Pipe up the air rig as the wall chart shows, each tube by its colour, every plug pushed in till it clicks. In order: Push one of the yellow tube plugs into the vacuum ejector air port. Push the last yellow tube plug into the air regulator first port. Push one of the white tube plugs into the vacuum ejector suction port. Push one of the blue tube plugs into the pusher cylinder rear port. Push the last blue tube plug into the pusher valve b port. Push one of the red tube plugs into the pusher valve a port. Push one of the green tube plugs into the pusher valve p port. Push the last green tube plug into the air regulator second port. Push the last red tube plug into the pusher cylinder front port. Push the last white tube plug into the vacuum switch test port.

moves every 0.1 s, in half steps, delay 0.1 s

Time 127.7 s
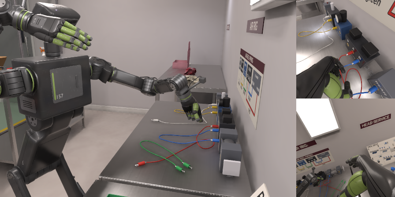C515 R442507447560556557573490433096t515488623i521606624m504606625r487607622l472604602e363535390 L558603512531584455462468413013t517473607i517433608m506457574r490459566l478461559e500575577

L423498410518532490500e506508442
L422504409516532489500e502510435
L425508409515532487500e500510432
L425514406515530487500e496512427
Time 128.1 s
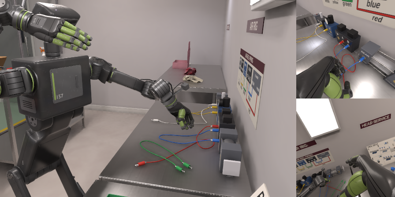C515 R442507447560556557573490433096t515488623i521606624m504606625r487607622l472604602e363535390 L542604492528587460440484422013t517473607i517433608m506457574r490459566l478461559e501576565

L430520410512528487500e492512426
L436526413511526488500e487512429
L445532423508520491500e484514435
L458534439503512495500e483514446
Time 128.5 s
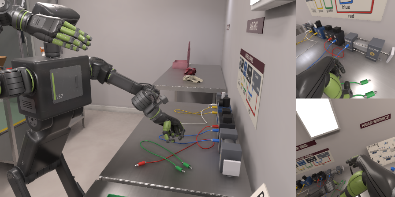C515 R442507446560556557573490433096t515488623i521606624m504606625r487607622l472604602e363535390 L528609472528588463424497435013t517473607i517433608m506457574r490459566l478461559e499579549

L471534457500506497500
L485534473
L494526487
hold
